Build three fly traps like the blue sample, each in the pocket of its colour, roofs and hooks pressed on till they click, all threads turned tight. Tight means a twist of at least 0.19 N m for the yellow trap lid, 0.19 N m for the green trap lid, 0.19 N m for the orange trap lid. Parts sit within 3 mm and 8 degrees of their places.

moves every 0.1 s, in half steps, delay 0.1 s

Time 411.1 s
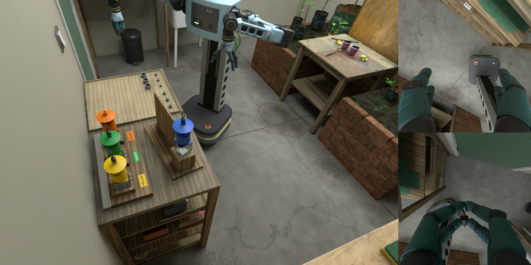C547 R378684638500600500444500583000t519492629i519507629m481512630r481487630e416635704 L543672538500600500417500555112t519566631i519434631m481434631r481566631e616638548

R502442501e500446500 L502444501e500446500
R502444501e500446500 L502446501e500444500
R502446501e500446500 L502446501e500446500
R502448501e500448500 L502448501e500448500
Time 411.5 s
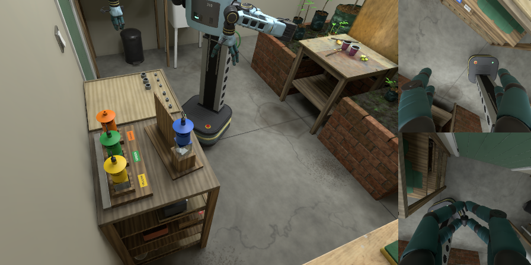C547 R378676638500600500444500583000t519492629i519507629m481512630r481487630e416627704 L543664538500600500417500555112t519566631i519434631m481434631r481566631e616629548

R502450501e500450500 L502450501e500450500
R502448501e500452500 L502450501e500452500
R501452503e500456500 L504454502e500454500
R501454503e500458500 L504456502e500456500
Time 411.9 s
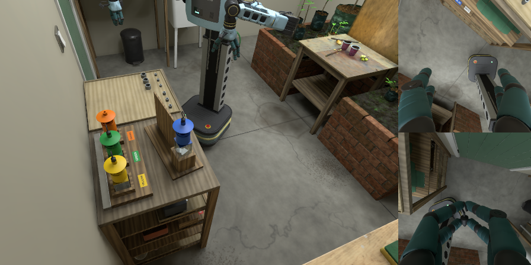C547 R378668637500600500444500583000t519492629i519507629m481512630r481487630e416619704 L543656538500600500417500555112t519566631i519434631m481434631r481566631e616621548

R502458501e500458500 L504458502e500458500
R502456501e500458500 L502456501e499456497
R502454501e500456500 L502454501e498456499
R502452501e500456500 L502454501e498456499
